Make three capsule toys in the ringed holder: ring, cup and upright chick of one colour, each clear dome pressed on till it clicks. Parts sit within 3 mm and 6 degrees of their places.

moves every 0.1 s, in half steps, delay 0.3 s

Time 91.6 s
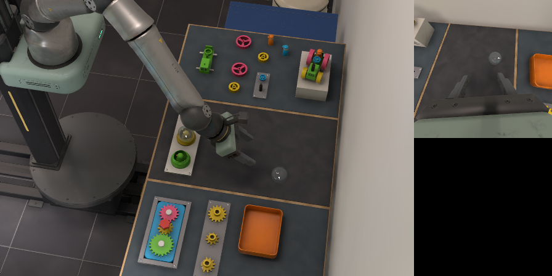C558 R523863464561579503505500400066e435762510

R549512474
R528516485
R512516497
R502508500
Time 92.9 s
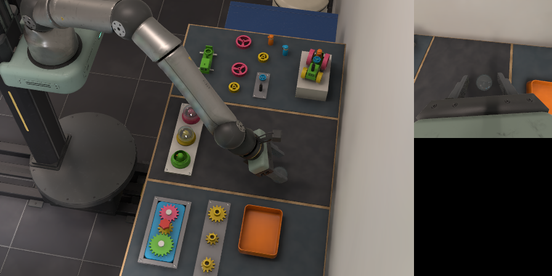C558 R540871456562578503504500400066e446779507

R500516500
R500508500
hold
R500500500
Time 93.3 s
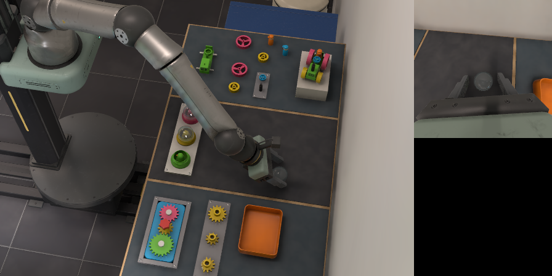C558 R540877456562578503504500400066e446783506

R500500500500500500474
hold
hold
hold
hold
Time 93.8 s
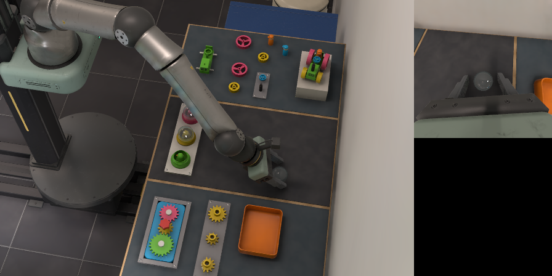C558 R540877456562578503504500400047e446783506

hold
R498482500
R494462501
R476442505
R453434509500502500500e461424510
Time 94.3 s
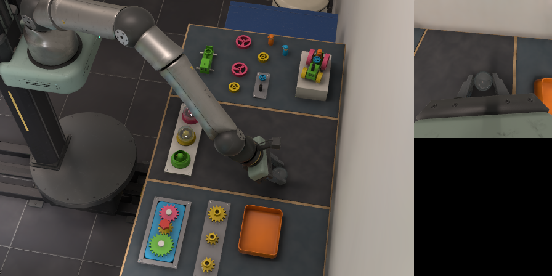C558 R539877456562578503504500400043e446782506

R425450512500504500500
R407476516500504500500
R401492519500504500500
R400498519500504502500
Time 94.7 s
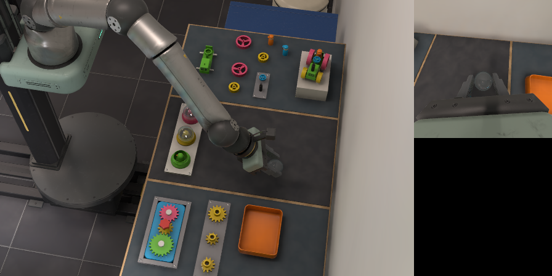C558 R532864457563578502503500400043e438767508

R397500517502506502500
R397500517502506500500
R397502517500506500500
R400502519500504502500
